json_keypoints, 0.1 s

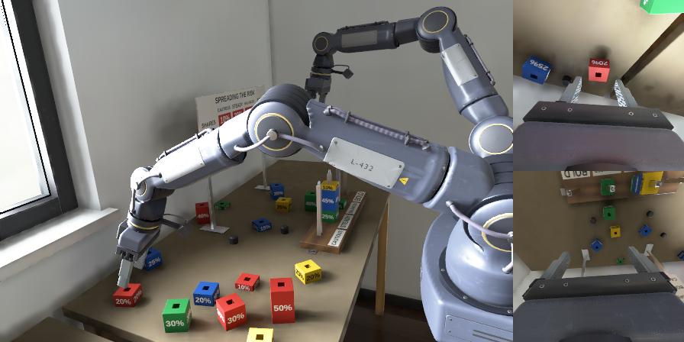R 578 -330 325, 17 2 -98, -11 99 0, 110. L 722 359 76, 34 16 -93, -42 91 0, 63. Base. Camera 103 771 493, 53 -80 -29, -84 -53 -6
{"right": {"points": [557.1, -331.7, 442.9, 585.2, -394.3, 324.9, 570.4, -265.2, 324.4]}, "left": {"points": [680.9, 339.7, 187.3, 704.6, 396.4, 76.3, 739.1, 321.1, 76.1]}, "base": [0.0, 0.0, 0.000]}

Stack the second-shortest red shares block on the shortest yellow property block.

{"right": {"points": [557.4, -331.8, 442.8, 585.3, -394.3, 324.7, 570.5, -265.2, 324.4]}, "left": {"points": [687.7, 342.9, 158.3, 711.4, 399.6, 47.2, 745.9, 324.3, 47.1]}}
